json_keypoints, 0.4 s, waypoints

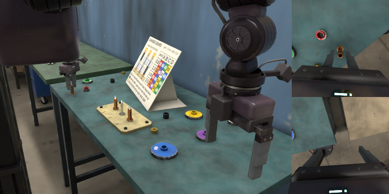R 330 -437 1091, 0 0 -100, 0 -100 0, 110. L 171 578 903, 0 -1 -100, -67 -74 1, 35. Base. Camera 32 -748 1362, 36 85 -38, 92 -39 0
{"right": {"points": [330.6, -436.7, 1210.6, 330.4, -371.6, 1090.6, 330.3, -501.6, 1090.5]}, "left": {"points": [170.9, 578.5, 1023.0, 152.5, 557.3, 903.1, 189.2, 598.2, 902.8]}, "base": [0.0, 0.0, 0.000]}

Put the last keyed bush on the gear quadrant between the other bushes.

{"right": {"points": [330.3, -437.1, 1210.5, 330.2, -371.9, 1090.6, 330.1, -501.9, 1090.4]}, "left": {"points": [171.0, 578.0, 1023.2, 164.3, 569.9, 903.2, 177.7, 584.8, 903.2]}, "base": [0.2, -0.1, 0.000]}
